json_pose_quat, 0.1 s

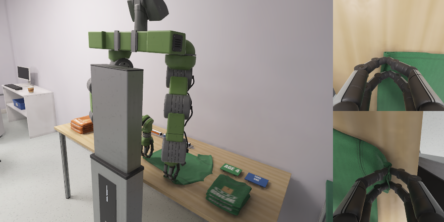R 158 -148 40, 1 -1 -100, -100 6 -1, 0, tips 19 -7 147, 18 8 147, -18 5 148, -18 -6 145. L 248 128 33, 6 -1 -100, 100 -3 6, 0, tips 18 0 146, 18 -9 146, -18 -4 144, -18 4 148. Base. Camera -673 -700 733, 77 57 -29, 61 -79 6
{"right": {"position": [0.158, -0.148, 0.040], "rotation": [0.003, -0.687, 0.727, -0.007], "gripper": 0.000, "thumb": [0.019, -0.007, 0.147], "index": [0.018, 0.008, 0.147], "middle": [-0.018, 0.005, 0.148], "ring": [-0.018, -0.006, 0.145]}, "left": {"position": [0.248, 0.128, 0.033], "rotation": [0.022, 0.716, 0.698, 0.017], "gripper": 0.000, "thumb": [0.018, 0.000, 0.146], "index": [0.018, -0.009, 0.146], "middle": [-0.018, -0.004, 0.144], "ring": [-0.018, 0.004, 0.148]}, "base": [0.000, 0.000, 0.000]}

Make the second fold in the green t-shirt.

{"right": {"position": [0.167, -0.149, 0.056], "rotation": [0.007, -0.686, 0.727, -0.008], "thumb": [0.019, 0.020, 0.130], "index": [0.018, -0.031, 0.121], "middle": [-0.018, -0.033, 0.120], "ring": [-0.018, 0.027, 0.122]}, "left": {"position": [0.251, 0.128, 0.038], "rotation": [0.018, 0.721, 0.692, 0.016], "thumb": [0.019, -0.025, 0.130], "index": [0.018, 0.027, 0.123], "middle": [-0.018, 0.027, 0.124], "ring": [-0.018, -0.033, 0.120]}}
